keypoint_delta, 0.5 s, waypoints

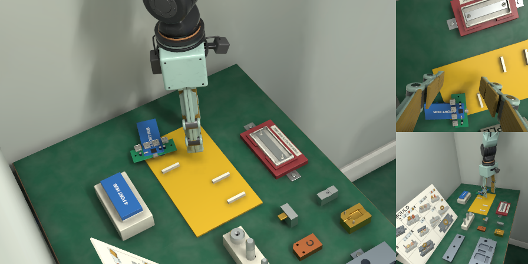R -89 931 881, 0 100 0, 7 0 -100, 80. Camera 996, -6 73 68, 100 8 0

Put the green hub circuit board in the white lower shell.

R481500504486500503511500498
